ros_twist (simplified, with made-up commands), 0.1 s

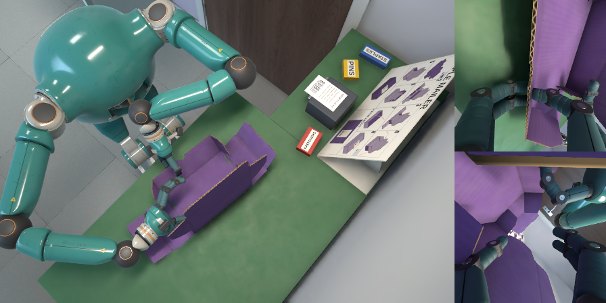R 540 -82 108, -6 99 -14, -76 5 65, 73, tips 0 -46 146, 12 44 146, -12 44 146. L 445 -62 27, 60 -15 -79, 79 -5 61, 0, tips 0 9 129, 12 -6 130, -12 -6 130. Base. Camera 817 -140 1159, -26 20 -95, 70 71 -4

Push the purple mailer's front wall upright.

right_twist: {linear: {x: 0.002, y: -0.006, z: -0.003}, angular: {x: 0.00, y: -0.11, z: -0.02}}
right_gripper: {position: 0.075}
right_thumb: {thumb_x: 0.000, thumb_y: 0.000, thumb_z: 0.000}
right_index: {index_x: 0.000, index_y: 0.000, index_z: 0.000}
right_middle: {middle_x: 0.000, middle_y: 0.000, middle_z: 0.000}
left_twist: {linear: {x: 0.024, y: -0.003, z: 0.021}, angular: {x: -0.24, y: 0.61, z: -0.19}}
left_gripper: {position: 0.000}
left_thumb: {thumb_x: 0.000, thumb_y: 0.000, thumb_z: 0.000}
left_index: {index_x: 0.000, index_y: 0.000, index_z: 0.000}
left_middle: {middle_x: 0.000, middle_y: 0.000, middle_z: 0.000}
cmd_vel: {linear: {x: 0.000, y: 0.000}, angular: {z: 0.00}}
